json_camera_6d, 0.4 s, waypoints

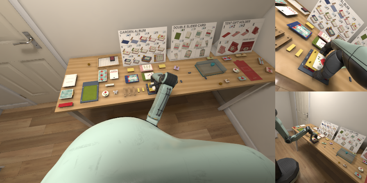R 137 -47 831, 0 52 85, -16 -84 51, 78, tips 20 7 148, 31 104 150, 8 105 150, -13 50 71. Base. Head -19 58. Camera 720, 0 -54 -84
{"arm": {"position": [0.137, -0.047, 0.831], "rotation": [-0.988, 0.133, -0.080, -0.156, -0.844, 0.513], "gripper": 0.078, "thumb": [0.020, 0.007, 0.148], "index": [0.031, 0.104, 0.150], "middle": [0.008, 0.105, 0.150], "ring": [-0.013, 0.050, 0.071]}, "base": [0.000, 0.000, 0.000], "head": [-0.335, 1.005]}

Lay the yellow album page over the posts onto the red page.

{"arm": {"position": [0.138, -0.047, 0.833], "rotation": [-0.988, 0.133, -0.081, -0.156, -0.844, 0.514], "gripper": 0.064, "thumb": [0.020, 0.014, 0.148], "index": [0.031, 0.101, 0.150], "middle": [0.008, 0.101, 0.149], "ring": [-0.013, 0.050, 0.071]}, "base": [0.000, 0.000, 0.000], "head": [-0.335, 1.005]}
